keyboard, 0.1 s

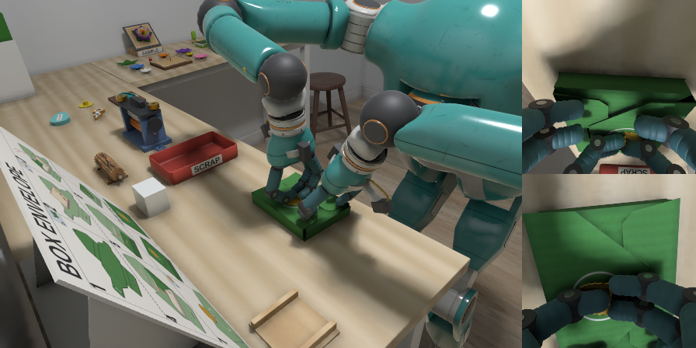R 36 412 572, 7 100 5, 82 -9 56, 0, tips 0 -8 127, 12 8 131, -12 5 130. L 81 406 536, -28 86 42, -81 2 -58, 40, tips 0 29 130, 12 -28 130, -12 -28 131. Base. Camera 436, -4 53 85, 100 7 0

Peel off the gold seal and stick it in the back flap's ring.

R> d1 l1
